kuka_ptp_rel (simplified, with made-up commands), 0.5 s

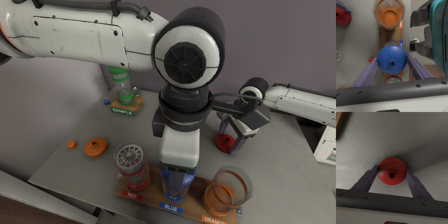R joints 78 43 -90 94 81 -83 -53, 482 -216 16, 0 0 -100, 96 26 0, 81. L joints 107 12 -87 115 108 -89 6, 291 -11 200, 0 0 -100, -99 12 0, 81. Torso joints 392. Base. Head 3 45. Camera 150 5 514, 70 4 -71, 5 -100 0

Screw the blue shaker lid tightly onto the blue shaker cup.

R: GRIP(70.0)
L: PTP_REL {A1 -5.50, A2 -0.39, A3 4.54, A4 -0.03, A5 -3.25, A6 -5.20, A7 -58.50}
L: GRIP(70.4)
